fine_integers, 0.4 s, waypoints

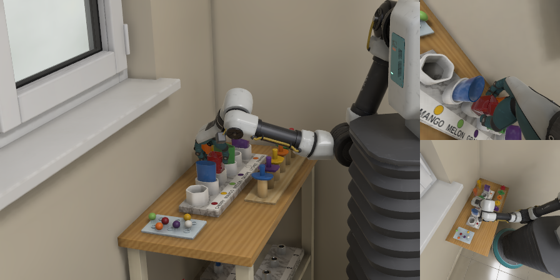R 466 -353 95, -20 -35 -92, 89 -46 -2, 41, tips 15 18 125, 24 73 126, 6 73 125, -10 42 56, -22 41 51. Base. Camera 576 1447 809, -5 -94 -34, -100 7 -5
46636,-35322,9518,24750,15063,-5251,4069,1468,1752,12450,2416,7298,12578,637,7345,12538,-998,4214,5627,-2166,4138,5127,0,0,0

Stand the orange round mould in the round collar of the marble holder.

44161,-36177,13996,25903,13970,-4759,5708,1462,1081,12451,2418,8360,12580,637,8260,12541,-996,4008,6369,-2168,3980,5591,1,-8,0
